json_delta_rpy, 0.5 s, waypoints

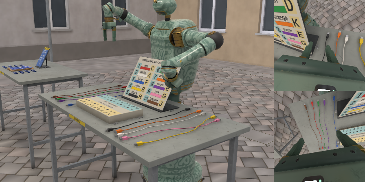R 418 -188 1233, 1 1 -100, -34 94 0, 110. L 182 456 999, -45 -56 -69, -43 82 -38, 44. Base. Camera 851 1951 1395, -28 -93 -24, -96 29 -1

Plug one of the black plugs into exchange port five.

{"right": {"position": {"x": -0.3, "y": 0.7, "z": 0.5}, "rotation": {"roll": -0.2, "pitch": 0.0, "yaw": -0.1}}, "left": {"position": {"x": -95.5, "y": -27.7, "z": -76.1}, "rotation": {"roll": 10.2, "pitch": 21.0, "yaw": -0.5}, "grip": 0.27}, "base": {"forward": 0.1, "left": 0.1, "turn_left": 0.0}}
